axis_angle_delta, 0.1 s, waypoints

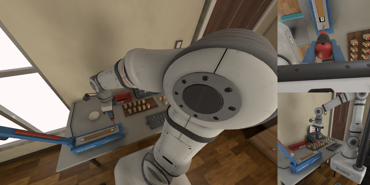R 356 171 271, 1 1 -100, 100 -9 1, 31. Base. Camera 1 122 724, 70 -24 -67, -33 -94 0

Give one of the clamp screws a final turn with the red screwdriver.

position: 0.1 -0.4 -0.7; rotation: -0.96 0.14 0.24 0.4; gripper: 0.0
base: 0.1 0.0 0.0
